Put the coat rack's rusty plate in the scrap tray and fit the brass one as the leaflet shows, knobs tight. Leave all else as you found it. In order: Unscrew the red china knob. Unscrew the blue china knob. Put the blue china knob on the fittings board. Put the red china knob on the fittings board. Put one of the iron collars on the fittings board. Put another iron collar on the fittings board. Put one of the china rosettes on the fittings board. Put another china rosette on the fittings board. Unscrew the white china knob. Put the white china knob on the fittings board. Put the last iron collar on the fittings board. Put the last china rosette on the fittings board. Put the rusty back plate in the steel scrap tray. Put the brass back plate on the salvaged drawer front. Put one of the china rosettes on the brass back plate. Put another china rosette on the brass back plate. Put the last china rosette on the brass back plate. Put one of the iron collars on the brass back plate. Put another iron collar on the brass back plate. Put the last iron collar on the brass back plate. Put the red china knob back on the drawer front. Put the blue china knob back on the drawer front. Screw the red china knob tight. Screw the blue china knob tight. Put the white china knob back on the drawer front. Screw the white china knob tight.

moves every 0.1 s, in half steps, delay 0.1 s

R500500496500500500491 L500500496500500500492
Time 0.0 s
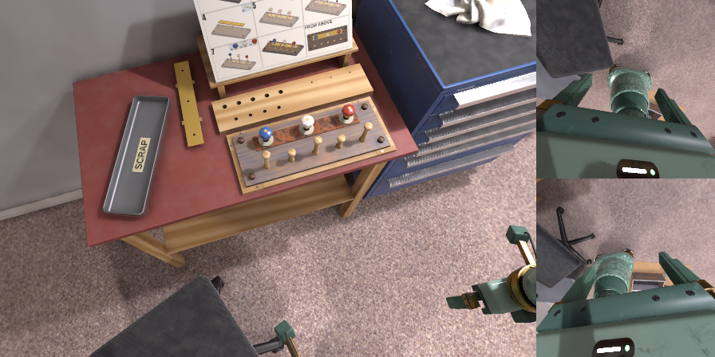C568 R597673255500600499598500521110e662597224 L513685222501600500598499521110e450635184

R495496498507500501500 L495492504507500501500
R484492503518500505489 L487480515517500503487
R477486506527500505500 L479470525527500505500
R472482506533500505489 L475464531532500507489
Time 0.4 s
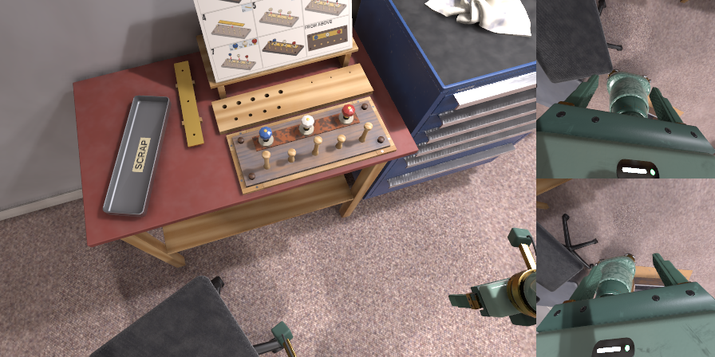C568 R595671256498600508598501521090e663597223 L511682225499600508598499521090e448634183

R470480507536500506500 L473460532535500508500
R471480509535500508489 L473458532535500508489
R470480507535500508500 L473458532535500508500
R470480507536500507489 L473458532535500508489
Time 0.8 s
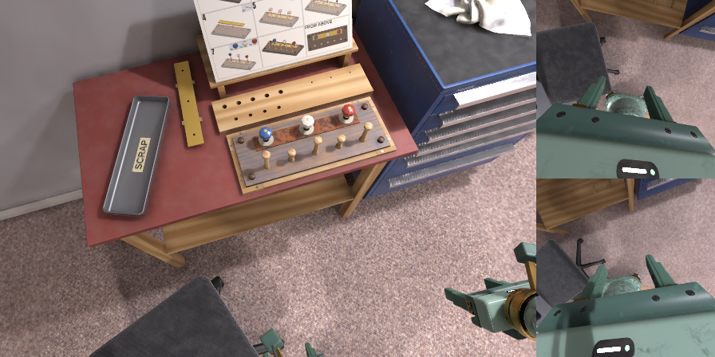C568 R589667258493594533598500521068e662596224 L505673233494594533598499521068e444631180

R470480507536500507500 L473458532535500508500
R470478507535500508491 L473458532536500507491
R471478504532500507500 L476460529534500506500
R473480504529500506500e458480519 L479462525529500506500
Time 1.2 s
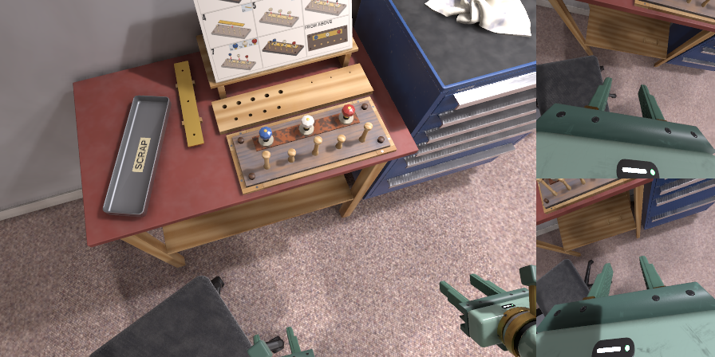C568 R582662260488582556598500521048e659596225 L498664240489582556598499521048e441631176

R481488502521500503500e459466517 L486474517520500506500
R493494499e476480509
Re491498504 L501498497e506510504
hold
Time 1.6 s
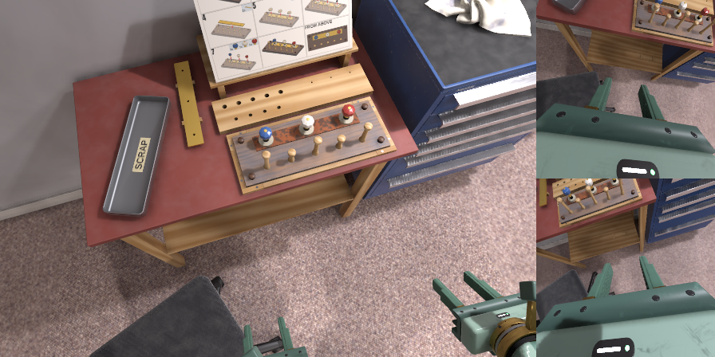C568 R579659261486574566598500521048e654590228 L495660244486574565598500521048e439631174

R501502497500500500500
hold
hold
R502502495
R503504492 L503502492
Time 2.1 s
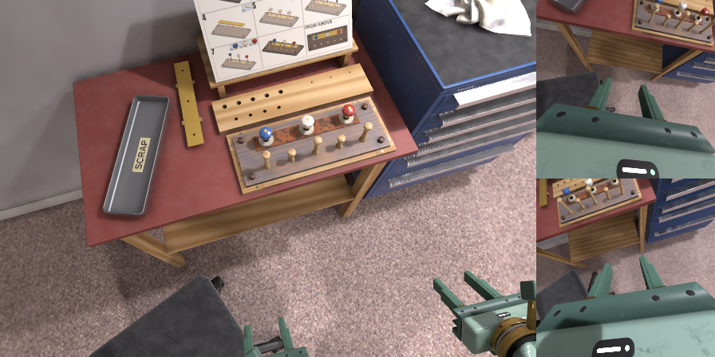C568 R579659261486574566598500521048e654590227 L496659244486574565598500521048e440632174

Re495502504
L504502494
L503500497
hold
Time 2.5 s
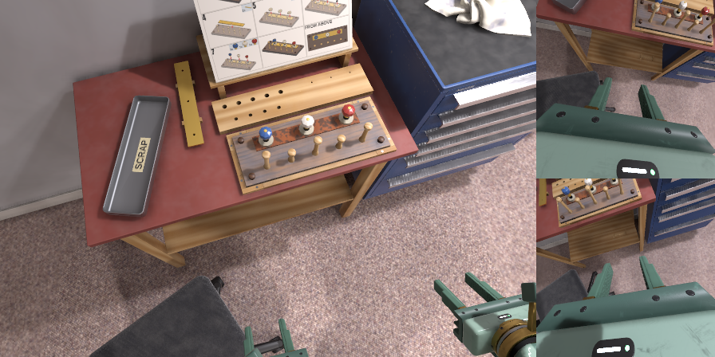C568 R579660261486574566598500521048e653589227 L496660243486574565598500521048e440632173

hold
B501499500
B503498500
B506497500
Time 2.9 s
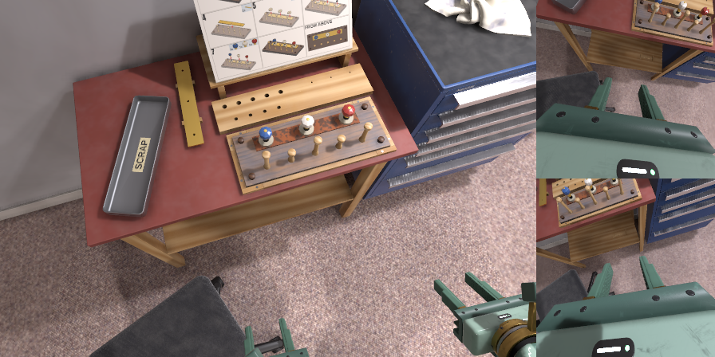C568 R579660261486574566598500521048e654589228 L496660243486574565598500521048e440632174

B508496500
B510495500
B512494500
B514493500
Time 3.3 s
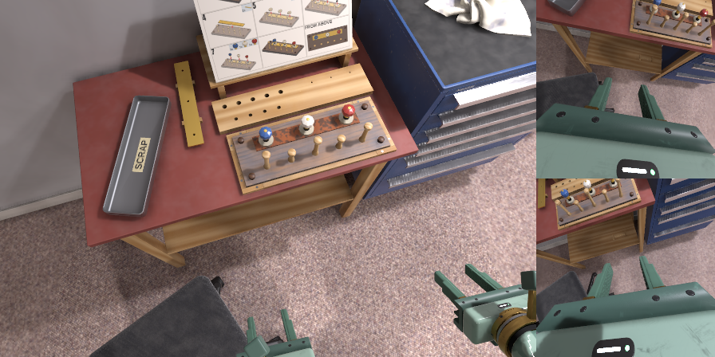C568 R580660265486574566598500521048e654589231 L497660248486574565598500521048e441632177

B516492500
B518491500
B520490500
B521489500
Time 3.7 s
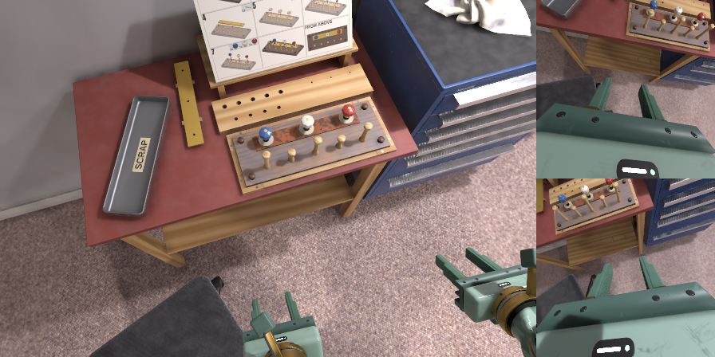C568 R582660273486574566598500521048e656589238 L499660255486574565598500521048e443632185

B522489500
B524488500
B525487500
B526487500
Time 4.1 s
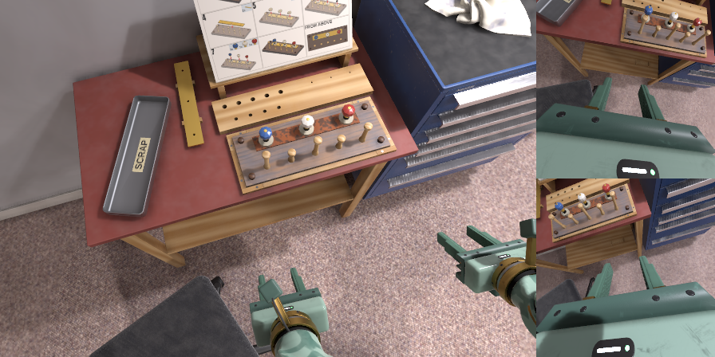C568 R585660282486574566598500521048e659589249 L501660264486574565598500521048e445632195

B526487500
B527486500
B527486500
B527486500
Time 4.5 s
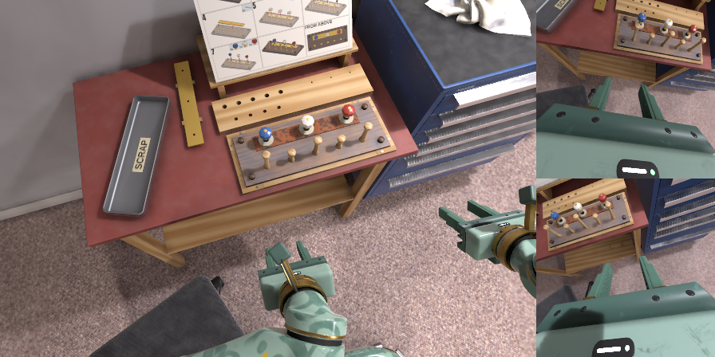C568 R589660296486574566598500521048e662589261 L505660279486574565598500521048e449632207

B527486500
B527486500
B526487500
B525487500
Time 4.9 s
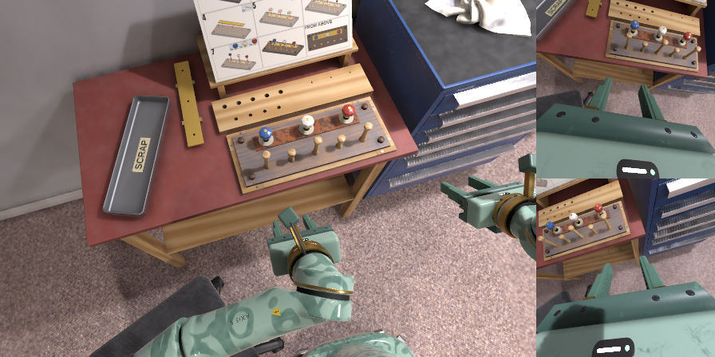C568 R592660309486574566598500521048e666589274 L509660291486574565598500521048e452632220

B525488500
B523488500
B521489500
B521490500
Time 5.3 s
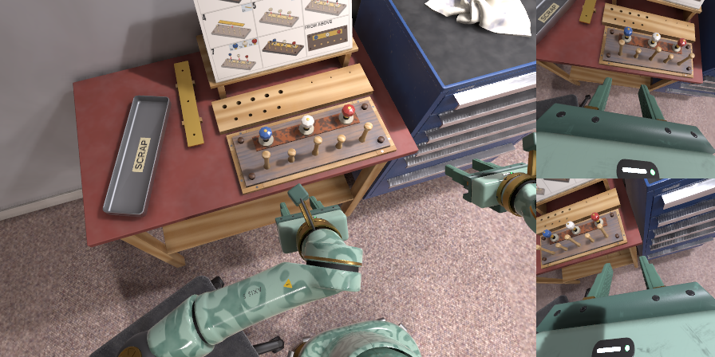C568 R596659317486574566598500521048e669590286 L512659300486574566598500521048e456632232

B520490500
B518491500
B516492500
L502496495502500499500 B513493500
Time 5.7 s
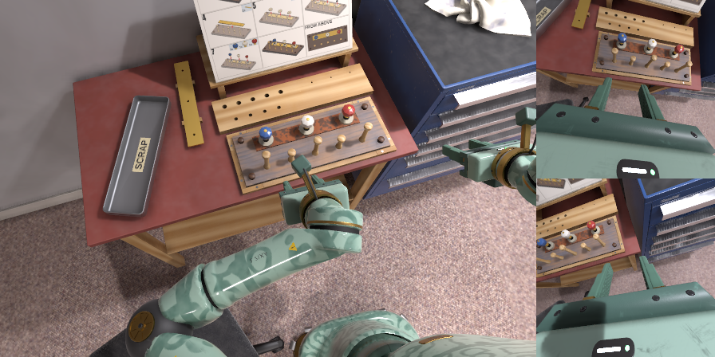C568 R597660329486574566598500521048e671590295 L514660311486575565598500521048e458632242

B511494500
B510495500
L500498496 B507496500
B504498500
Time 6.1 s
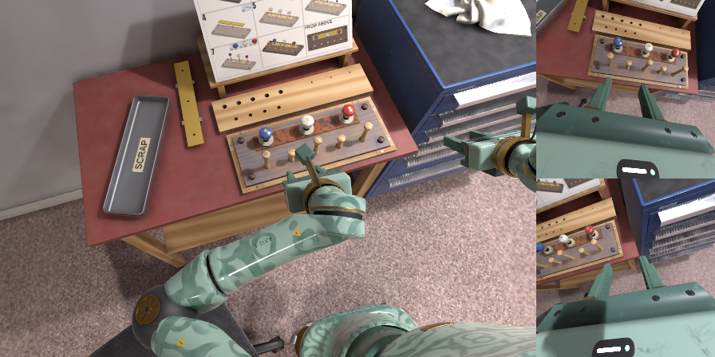C568 R599660334486574566598500521048e672590301 L516660316486574565598500521048e460632247

hold
B502500500
B503500500
B505500500
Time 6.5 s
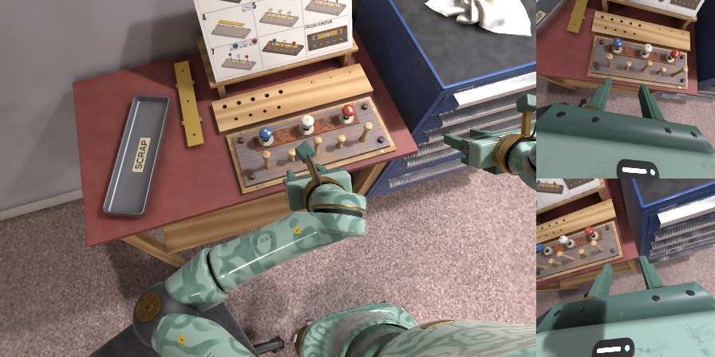C568 R599660335486574566598500521048e672590302 L516660317486574566598500521048e460632248

R500500500 B507500500
B509500500
B511500500
B514500500
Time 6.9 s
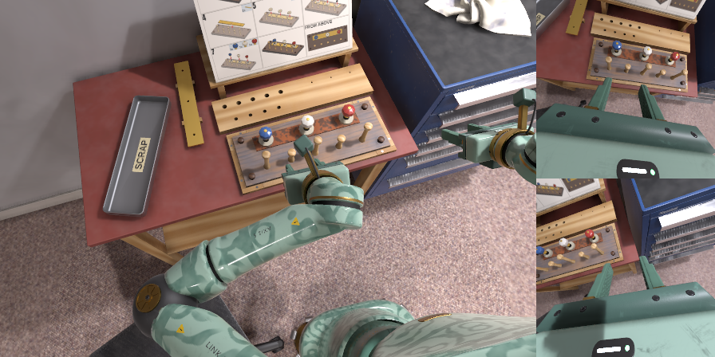C568 R598660338486574566598500521048e672590305 L515660320486574566598500521048e459632251

B516500500
B518500500
B520501500
B522501500
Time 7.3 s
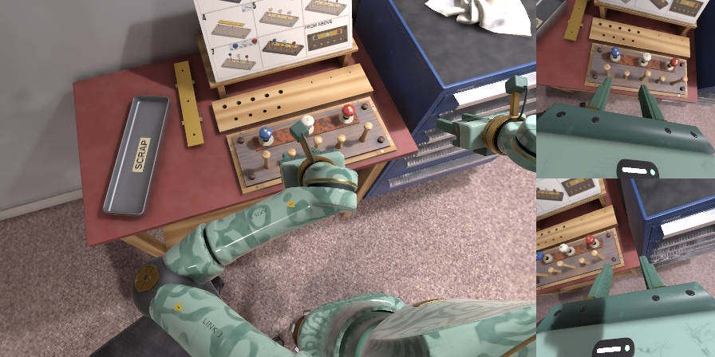C568 R597660345486574566598500521048e670590312 L514660327486574566598500521048e458632258

B523500500
B525500500
B526500500
B527500500
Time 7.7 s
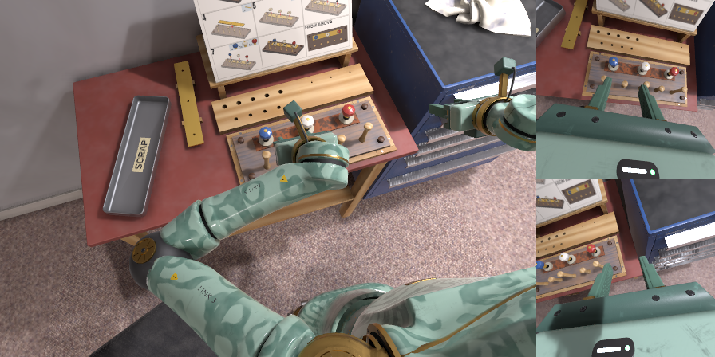C568 R594660355486574566598500521048e668590321 L511660337486574566598500521048e456632267

B528501501
B528501501
B529500500
B530500500
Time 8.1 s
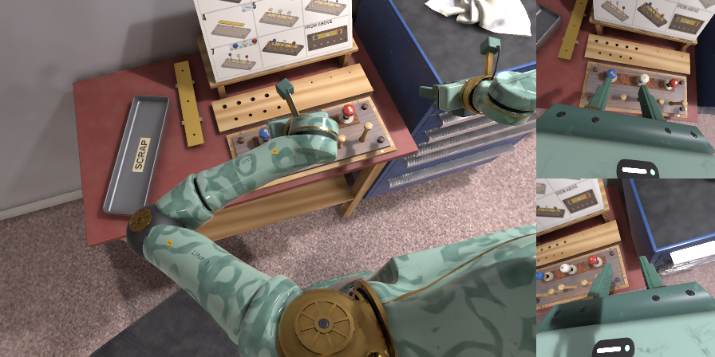C568 R591660365486574566598500521048e665590333 L509660348486574566598500521048e453632279

B529501500
B529501500
B529500500
B529500500
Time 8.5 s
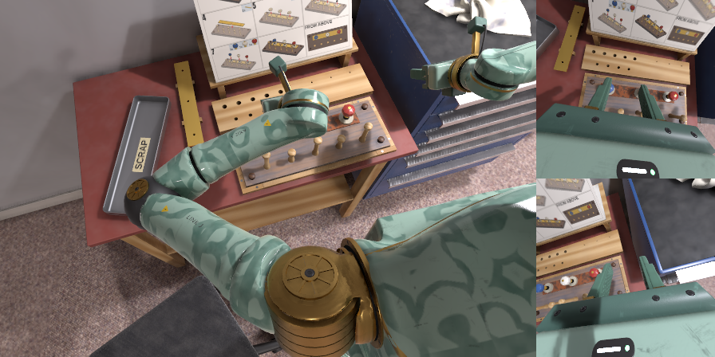C568 R589660378486574566598500521048e662590345 L506660360486574566598500521048e450632291

B528500500
B527500500
B526501500
B524501500
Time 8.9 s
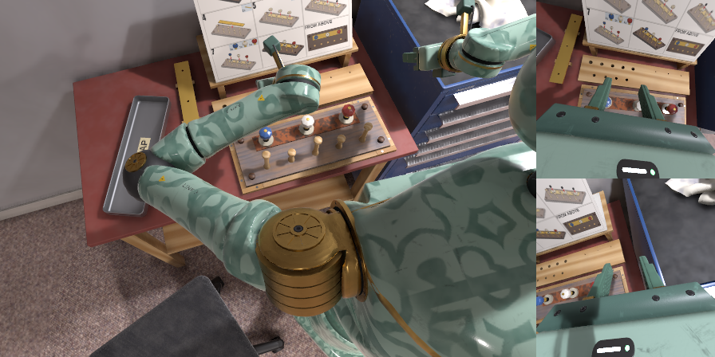C568 R586660391486574566598500521048e660590357 L503660373486574565598500521048e448632303

B523500500
B522500500
B520500500
B518500500
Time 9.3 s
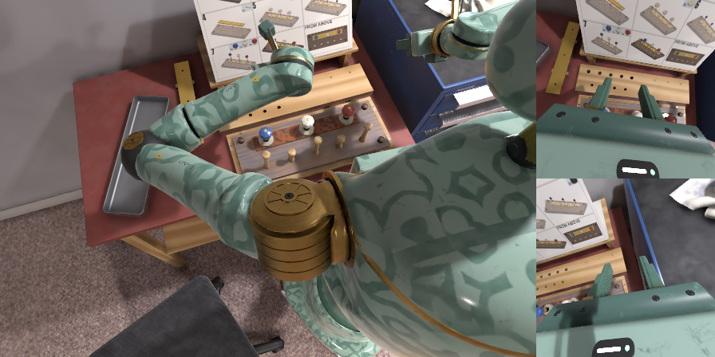C568 R584660401486574566598500521048e657590367 L501660383486574566598500521048e445632313

B516500500
B514501500
B511501500
B509500500
